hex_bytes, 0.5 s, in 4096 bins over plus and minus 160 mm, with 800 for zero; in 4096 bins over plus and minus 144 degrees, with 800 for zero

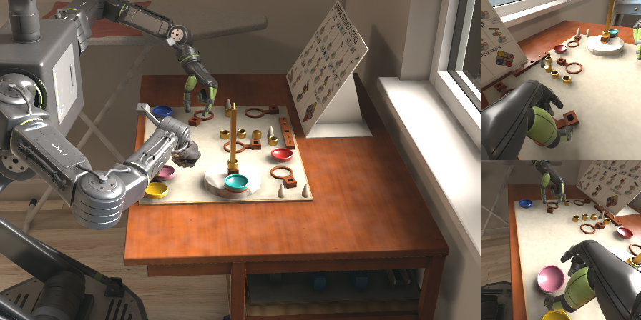R -162 933 1575, -39 88 26, 56 0 83, 47, tips 15 4 124, 15 89 126, 6 43 74, -10 40 66, -22 39 60. L -107 936 1889, -20 88 -42, -91 0 42, 22, tips 14 -21 124, 15 -73 125, 7 -43 74, -10 -40 66, -21 -39 60. Base. Camera 982, 1 50 86, 100 -2 0

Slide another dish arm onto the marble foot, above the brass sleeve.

8008008008008008008228008008008008008008008008008008008008008008008137F591E800800800D767FD7C77FF801841800800800800800800800800800800800800800
